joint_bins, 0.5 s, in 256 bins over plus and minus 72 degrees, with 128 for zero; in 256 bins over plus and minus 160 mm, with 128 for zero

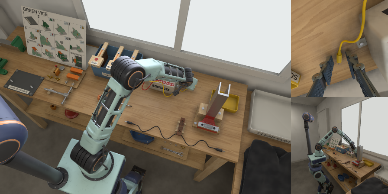R joints 17 42 -19 96 48 26 125, 603 -298 28, 43 -10 -90, 23 97 0, 34. Torso joints 379. Base. Camera -104 -283 1091, 46 16 -87, 31 -95 -1

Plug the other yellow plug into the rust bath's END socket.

128 128 128 128 128 128 128 62 128 128 128 128
